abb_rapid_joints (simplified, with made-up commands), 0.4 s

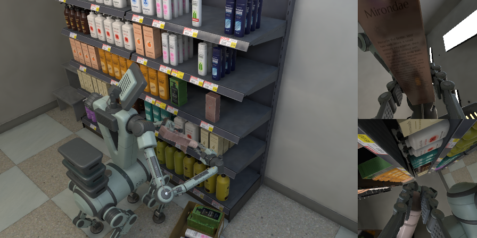R joints -34 43 37 104 -44 85 39, 362 -337 674, 35 93 -11, -57 12 -81, 14. L joints 31 4 -63 101 -45 58 44, 226 -250 807, -63 -68 38, 62 -15 77, 43. Torso joints 150. Camera -718 -1210 1856, 60 56 -58, 66 -75 -4
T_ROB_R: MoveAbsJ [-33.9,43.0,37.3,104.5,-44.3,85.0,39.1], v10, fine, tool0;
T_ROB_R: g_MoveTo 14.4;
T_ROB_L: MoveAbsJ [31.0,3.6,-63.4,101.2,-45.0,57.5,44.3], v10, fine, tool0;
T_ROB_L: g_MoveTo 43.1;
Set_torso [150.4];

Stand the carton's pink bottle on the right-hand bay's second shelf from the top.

T_ROB_R: MoveAbsJ [-31.3,43.4,39.6,103.0,-45.1,87.9,31.9], v60, fine, tool0;
T_ROB_R: g_MoveTo 14.5;
T_ROB_L: MoveAbsJ [30.5,2.5,-64.5,100.3,-49.6,60.1,34.4], v80, fine, tool0;
T_ROB_L: g_MoveTo 34.2;
